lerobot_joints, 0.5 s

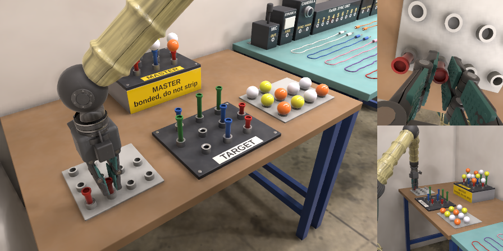R joints 130 -14 38 86 -27 -49 71, 711 231 50, 1 0 -100, -29 -96 0, 17. Torso joints 509. Camera 257 476 514, 54 -63 -56, -78 -63 -4
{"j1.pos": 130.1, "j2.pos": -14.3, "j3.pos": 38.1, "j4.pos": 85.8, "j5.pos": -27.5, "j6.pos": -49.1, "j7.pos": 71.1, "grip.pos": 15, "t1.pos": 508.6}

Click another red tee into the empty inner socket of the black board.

{"j1.pos": 133.7, "j2.pos": -12.4, "j3.pos": 39.3, "j4.pos": 86.4, "j5.pos": -25.9, "j6.pos": -52.2, "j7.pos": 69.7, "grip.pos": 0, "t1.pos": 508.6}
